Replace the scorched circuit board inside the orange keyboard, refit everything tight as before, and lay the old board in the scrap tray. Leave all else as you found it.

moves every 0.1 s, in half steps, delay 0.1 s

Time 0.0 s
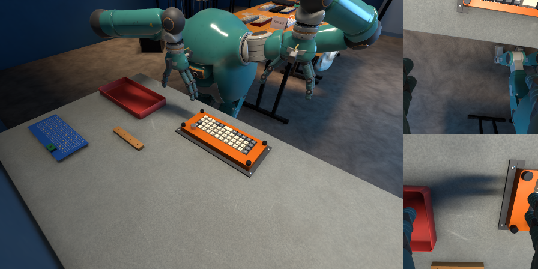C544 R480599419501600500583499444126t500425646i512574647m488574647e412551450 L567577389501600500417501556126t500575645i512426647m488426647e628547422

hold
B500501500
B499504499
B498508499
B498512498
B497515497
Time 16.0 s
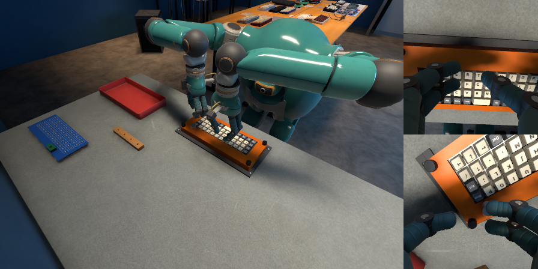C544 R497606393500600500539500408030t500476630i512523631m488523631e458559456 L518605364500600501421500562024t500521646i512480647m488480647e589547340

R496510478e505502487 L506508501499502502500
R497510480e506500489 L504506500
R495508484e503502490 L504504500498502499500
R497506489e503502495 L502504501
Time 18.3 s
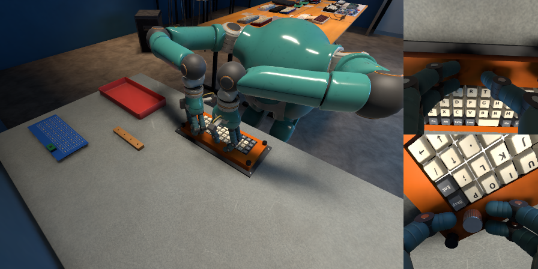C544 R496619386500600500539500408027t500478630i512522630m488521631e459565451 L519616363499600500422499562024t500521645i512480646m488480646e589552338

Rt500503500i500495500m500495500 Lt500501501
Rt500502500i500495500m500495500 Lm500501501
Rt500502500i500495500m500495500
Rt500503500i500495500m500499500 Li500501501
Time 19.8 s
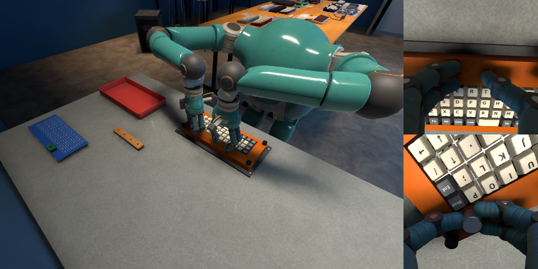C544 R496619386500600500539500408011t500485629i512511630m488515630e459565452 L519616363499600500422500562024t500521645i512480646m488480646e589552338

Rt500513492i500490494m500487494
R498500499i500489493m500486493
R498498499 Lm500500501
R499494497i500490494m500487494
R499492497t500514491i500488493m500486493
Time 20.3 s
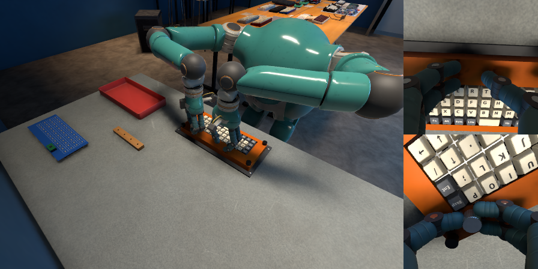C544 R496619386500600499539500408011t500485629i512511630m488515631e459565452 L519616363500600500422500562024t500521646i512481647m488481647e589552338

R499490497t500516489i500487492m500484491 Li500499501m500499501
R496488498t500518487i500485490m500482489
R497488496i500486490
R497486496t500519486i500484489m500480488
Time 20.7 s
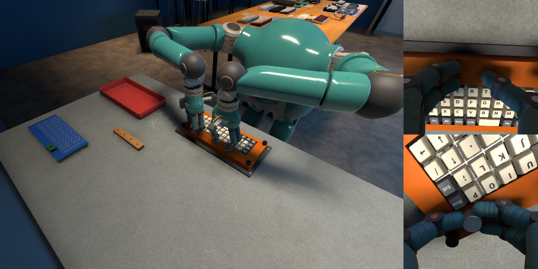C544 R496617386500600499539499408009t500486629i512509630m488515632e459564452 L519616363499600500422500562024t500521646i512480647m488480647e589552338

R498496499t500519487i500486492
R498500499t500516490i500493497m500480489
R498500499t500514491i500502504m500480489
R498500499t500512492i500504505m500481490 Li500499501
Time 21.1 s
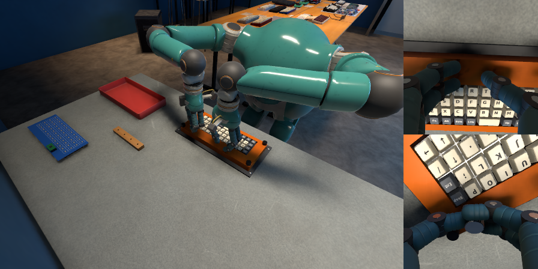C544 R495616386500600500539500408003t500488629i512500625m488516632e459564452 L519616363499600500422500562024t500521646i512480647m488480647e589552338

R498498499m500481489
R498498499
hold
hold
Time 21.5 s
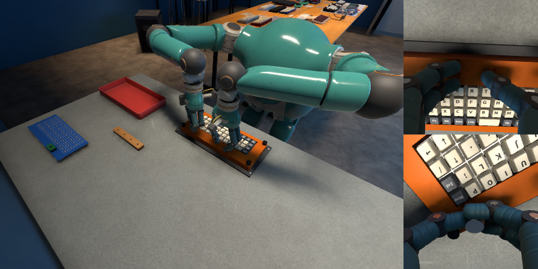C544 R496616386500600500539500408003t500488629i512501626m488516632e459563452 L519616363499600500422500562024t500521646i512480647m488480647e589552338

Lm500499501
hold
R497502496i500504504m500480487 Li500498501
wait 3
R496494498t500511492i500506505m500483489 L501504498t500505501i500496501m500497501
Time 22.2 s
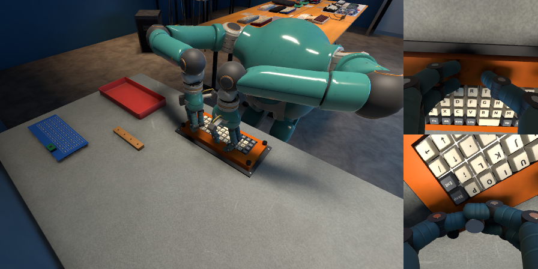C544 R495616386500600500539500408003t500488629i512501627m488516632e459563451 L519616363499600500422500562024t500521645i512480647m488480647e589552338

R493486501t500509494i500508506m500484490 L502486496501504498500m500496501
R479488510t500507495i500510507m500485491 L508476493500528500500i500496500
R467494521t500506496i500509506m500486492 L515476488500554500500t500500499i500500499m500499499
R460498524 L521486482500572500500t500498499m500501499e525498491
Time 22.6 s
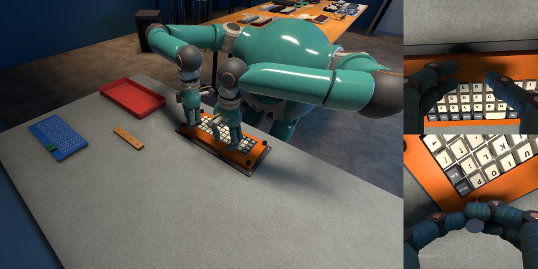C544 R491613388500600499539500408005t500488629i512503629m488516632e458562455 L521612361500600500437500577031t500525646i512477647m488477647e591551338

R459500524t500505496i500507504m500487492e488492537 L523496478502578501500e529504488
R459502524t500505497m500487493 L524500479502582501500e529506488
R459500524m500488493 L524500479500582500500
R459502524 L523502478500582500500
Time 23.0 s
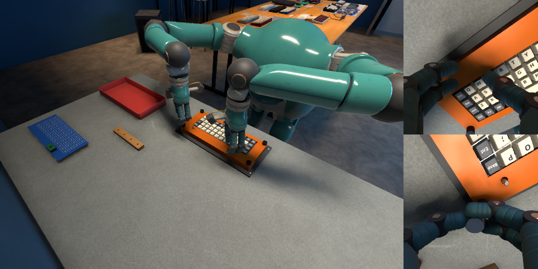C544 R482613393500600500539500408005t500488629i512503629m488516632e455561463 L527611356500600500492500600029t500523645i512477646m488478647e598553335

R457500523t500504497 L523502478500582500500
R459502522502500501500 L524500479500582500500
R462506521 L524500481500580500500e526502493
R468514517 L522500480500582500500
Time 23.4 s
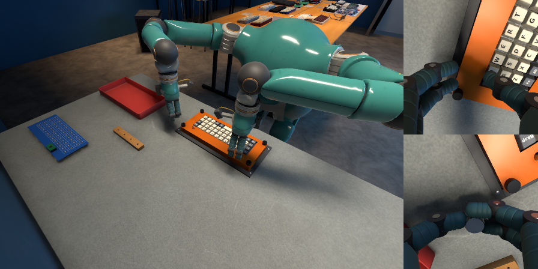C544 R473614398500600500539500408005t500488629i512503629m488516632e453562470 L532612352500600500552500585029t500523645i512477646m488478647e604555333

R477522513 L523500478500582500500
R487534507 L524502479500582500500
R496542503 L523500478500580500500
R500540500 L518500482500568500500
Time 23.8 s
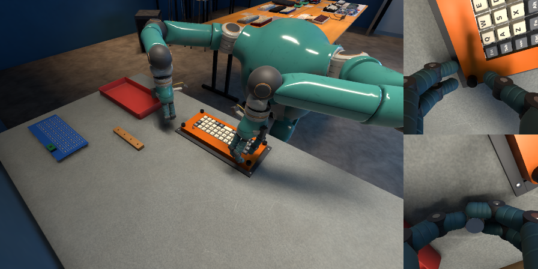C544 R470621400500600500539500408005t500488629i512503629m488516632e453565473 L537612347500600500592500540029t500523645i512477646m488478647e609557331

R500532500 L516500486500554500500e519496498
R500520500 L511500492500536500500e512496499
R500510500 L505500496500520500500
R500504500
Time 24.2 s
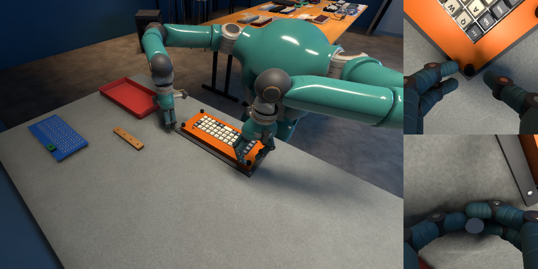C544 R470625400500600500539500408005t500488629i512503629m488516632e452567473 L539611345499600500599501511029t500523645i512477646m488478647e612557331

hold
L500500500
hold
Rt500505498i500502501m500491496
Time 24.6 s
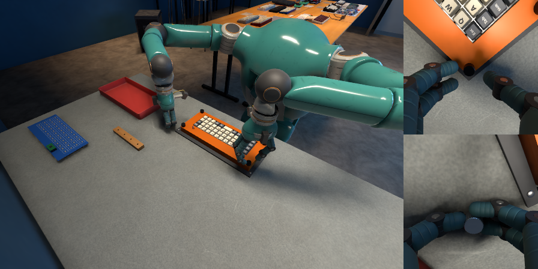C544 R470626400500600500539500408007t500487629i512507631m488516631e452567473 L539612345500600500599500511029t500523645i512477646m488478647e612557331

Rt500502499i500501500m500497498
Rt500499500m500501500
Rt500498500i500503500m500502500
Rt500496499i500504500m500503500
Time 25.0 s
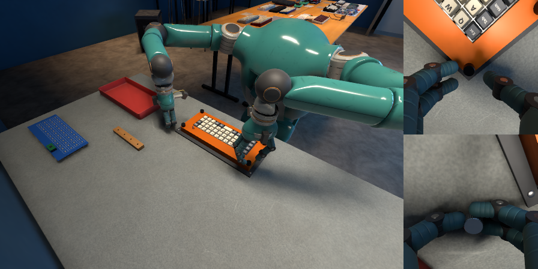C544 R470626400500600500539500408010t500485629i512506630m488517631e452567473 L539612345500600500599500511029t500523645i512477646m488478647e612557331

Rt500496499i500506500m500504500
Rt500492500i500514500m500508500
Rt500495501m500508501
Rt500497501i500508501m500507501
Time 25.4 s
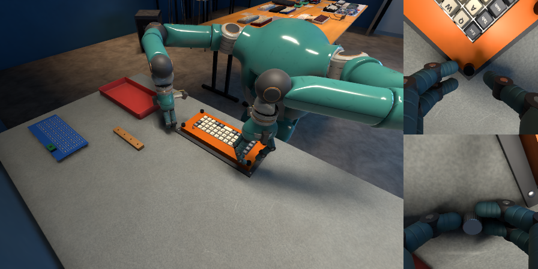C544 R470626400500600500539500408021t500480629i512515630m488521630e452567473 L539612345500600500599500511029t500523645i512477646m488478647e612557331

Rm500505501
R500500500
R500492500
R500484500
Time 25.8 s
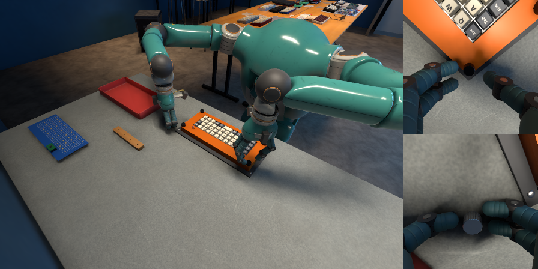C544 R470625400500600500539500408028t500478630i512520631m488527631e452567473 L539612345500600500599500511029t500523645i512477646m488478647e612557331

R500476500m500497500
R500468500m500494500
R498454499m500493500
R499444497e503472499 Le500502500
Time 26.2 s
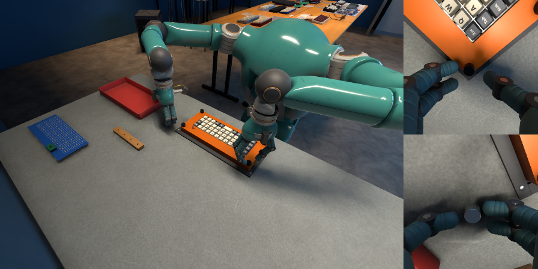C544 R470618400500600500539500408026t500478630i512520631m488523631e453564473 L539612345500600500599500511029t500523645i512477646m488478647e612557331

R500450500e505472496
R502460501
R500478500
hold
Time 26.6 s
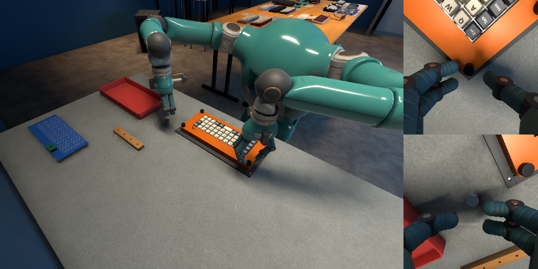C544 R470609400500600500539500408025t500478630i512520631m488520631e453559473 L539612345500600500599500511029t500523645i512477646m488478647e612557331

hold
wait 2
R502500501
R502498501
hold
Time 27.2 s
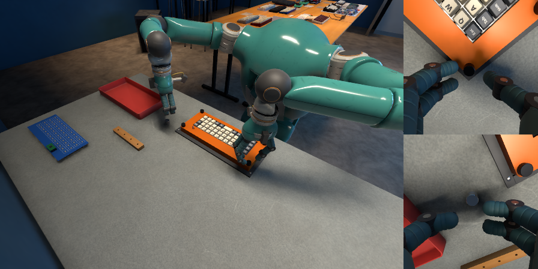C544 R470609400500600500539500408025t500478630i512520631m488520631e453559473 L539612345500600500599500511029t500523645i512477646m488478647e612557331

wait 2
Rt500499502i500502502m500502502
Rt500488511i500513511m500513511
Rt500468517i500533517m500533517
Rt500457514i500542514m500542514
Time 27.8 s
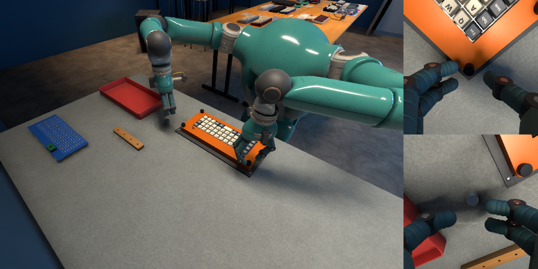C544 R470609400500600500539500408049t500467640i512533642m488532642e453559473 L539612345500600500599500511029t500523645i512477646m488478647e612557331

Rt500462506i500537506m500537506
Rt500473499m500522500
Rt500487498i500513498m500514498
hold
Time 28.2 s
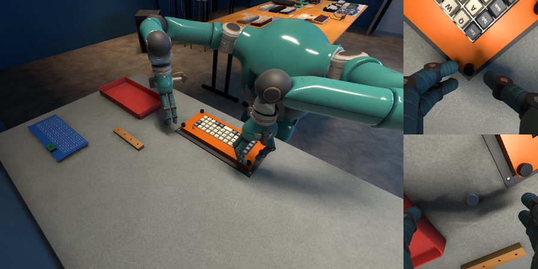C544 R470609400500600500539500408126t500426646i512569648m488570648e453559473 L539612345500600500599500511029t500523645i512477646m488478647e612557331

hold
R504502497500514500500t500509500i500492500m500491500
R507502495500532500500t500512500i500488500m500488500
R511502492500548500500t500511500m500489500
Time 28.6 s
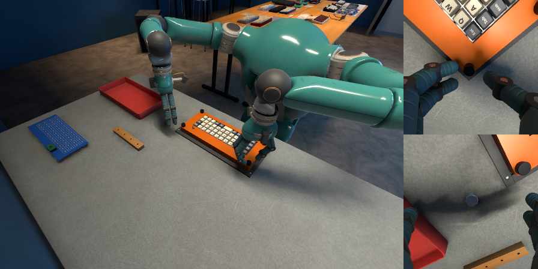C544 R471609400500600500528500404116t500433646i512565647m488566647e453559472 L539612345500600500599500511029t500523645i512477646m488478647e612557331

R514500489498562499500t500509499i500490499m500490499
R515500488498568499500t500507499i500490499m500490499
R515502488500570500500t500506500i500489500m500489500e504492488
R514502489499570502500t500506500i500488500m500488500
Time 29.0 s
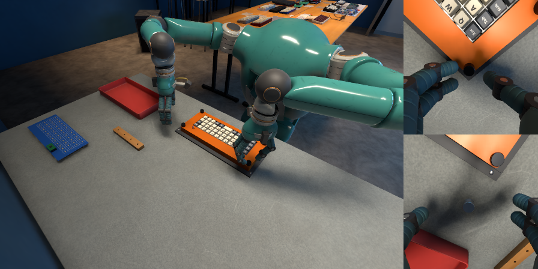C544 R474609397500600500479500402094t500443645i512553646m488553646e454559469 L539612345500600500599500511029t500523645i512477646m488478647e612557331

R514500489499570502500t500507500i500487500m500488500
R514502489500572500500t500508500i500488500m500488500
R515504488500572500500t500508500i500488500m500488500
R515502488498570499500t500508500i500488500m500488500
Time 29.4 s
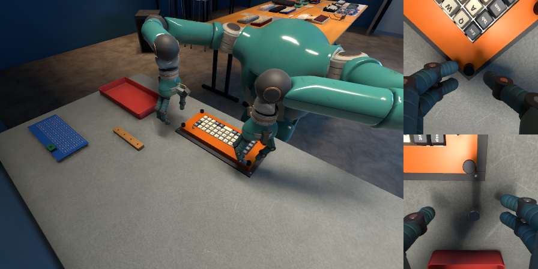C544 R477610395500600501432500427072t500451646i512539647m488540647e455559466 L539612345500600500599500511029t500523645i512477646m488478647e612557331

R515500488497570501500t500509500i500488500m500488500e505492487
R517500489499570502500t500509500i500488500m500488500e506490485
R517502489500570500500t500510500i500489500m500489500e506494485
R514504489500572500500t500512500i500495500m500495500e505498487
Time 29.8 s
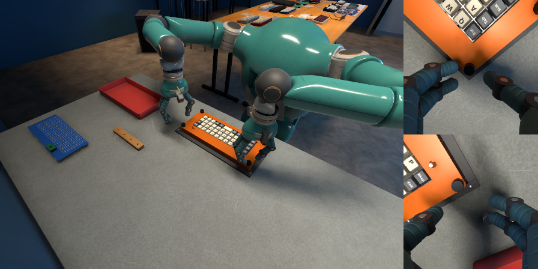C544 R480610392500600500406500466051t500460646i512527647m488528647e456557463 L539612345500600500599500511029t500523645i512477646m488478647e612556331

R513500489500570500500t500512500i500496500m500495500e506496485
R514500489498570499500t500512500e506490489
R517502489497570501500t500502499i500497499m500497499 L500502500500502500500
R517502489499570502500t500504499i500495499m500495499 L500506500500506500500
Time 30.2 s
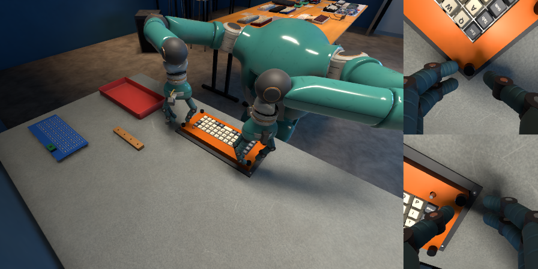C544 R484610390500600500403500525031t500474646i512522647m488522647e457556460 L539612345500600500599500510029t500523645i512477646m488478647e612557331

R514502489500570500500i500499500m500499500 L500510500500510500500
R511512492500562500500t500507499i500497499m500497499 L502516501500514500500
R505520494500550500500t500509498i500496499m500495499 L503518499500516500500
R502522496500534500500t500499500i500501500m500501500 L501516498500512500500
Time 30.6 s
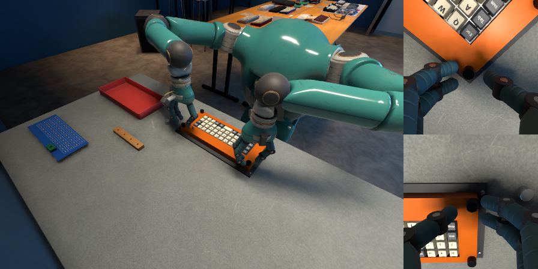C544 R486613388500600500425500566023t500479644i512518645m488518646e458556457 L540615345500600500600500500029t500523645i512477646m488478647e612559330

R501518498500522500500t500499501i500503501m500503501 L500510500500508500500
R502510501 L500504500
hold
R500502500500500500500
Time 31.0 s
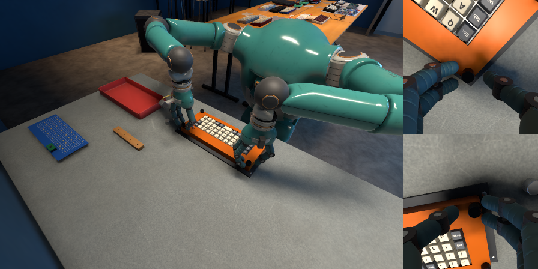C544 R487615388500600500432500573026t500478645i512521646m488520646e458557457 L540616344500600500600500497029t500523645i512478646m488478647e612560330

Rm500501500
Rt500503500i500496500m500496500 Lt500496500i500504500m500504500
R498500499t500504500m500495500 L500500500t500495500m500505500
R497498501i500495500 L500498500t500495500i500504500m500505500
Rt500504500i500495500m500495500 Lt500495500i500504500m500505500
Rt500504500i500495500m500495500 Lt500495500i500504500m500505500
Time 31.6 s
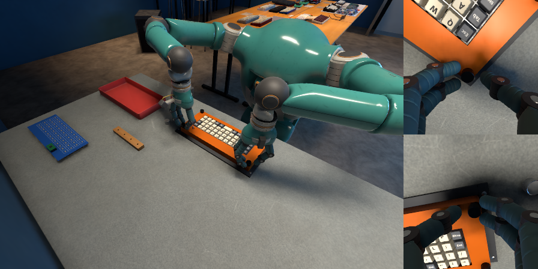C544 R486615388500600500432500573019t500481645i512518646m488517647e458557457 L540616344500600500600500497021t500519645i512481646m488482647e613560330

Ri500495500m500495500 Lt500495500i500504500m500505500
Rt500504500i500495500m500495500 Lt500495500i500504500m500505500
Rt500504501i500495500m500500499 Lt500495500i500504500m500505500
Ri500495500m500500499 Lt500495500i500504500m500501500
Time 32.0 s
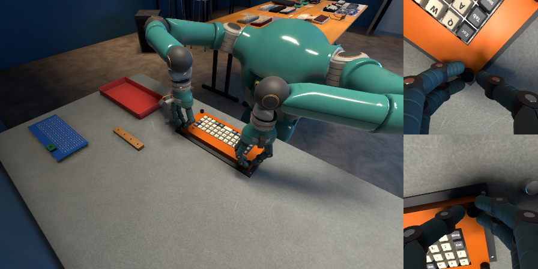C544 R486615388500600500432500573010t500486645i512511647m488513647e458557457 L540616344500600500600500497010t500513645i512486646m488487647e612559330

Rt500504500i500498500 Lt500501500i500504501
Rt500504498i500496499m500494499 Lt500501499i500502500m500500499
Rt500512494i500490495m500487496 Lt500491496i500506498m500509497
R503500499500496500500t500518490i500484492m500482493 L500500500500498500500t500482491i500511494m500515494
R503500499500480500500 L500500500500482500500t500482492i500512494
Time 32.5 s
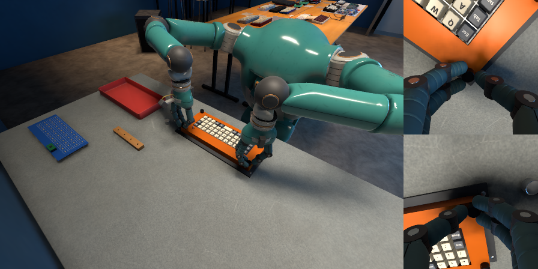C544 R486615388500600500431500573005t500489645i512508646m488512647e458557457 L540616344500600500600500497006t500512645i512489647m488488647e612559330

R502498501500462500500t500514493i500490496m500485494e500498500 L499500502500462500500
R502498501500448500500t500516492m500483493 L499500502500448500500
R502500501500438500500t500518491i500491496m500481492 L499500502500438500500t500483492
R501498503500430500500t500516492i500493497m500483493 L499498502500428500500t500482491i500512495m500513494
